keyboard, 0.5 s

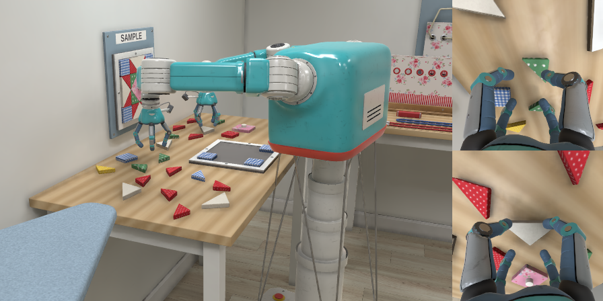R -74 492 1904, 0 100 -1, 56 1 83, 68, tips 0 -41 123, 40 0 123, 0 41 123, -40 0 123. L -243 477 1543, 1 100 0, 99 -1 11, 61, tips 0 37 123, 37 0 123, 0 -37 123, -38 0 123. Base. Camera 535, 0 31 95, 100 -1 0

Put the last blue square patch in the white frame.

L> a81 f11 w2 e28 x1
